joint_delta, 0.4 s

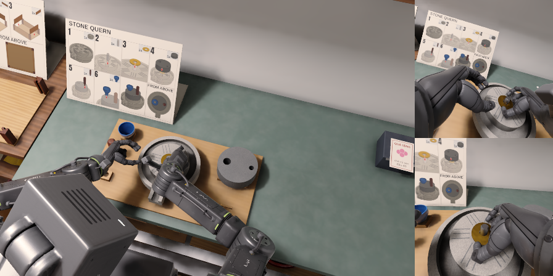R joints 39 15 -73 88 -2 -64 114, 537 52 91, 23 49 -84, 90 -43 0, 34, tips 13 8 93, 13 71 94, 5 37 55, -8 36 48, -18 34 43. L joints 17 53 -52 117 -5 -35 127, 492 132 160, 34 -75 -57, -91 -42 1, 34, tips 13 -16 105, 20 -62 106, 5 -62 105, -8 -33 55, -18 -33 50. Torso joints 854. Base. Camera -14 -215 1219, 50 13 -85, 28 -96 2

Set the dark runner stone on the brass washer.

R510572529601565463498507t499496504i499504504m500500506r500498505l500499503 L568437473493594413482499t500500500i500500500m500501500r500500500l500500500 B500500500
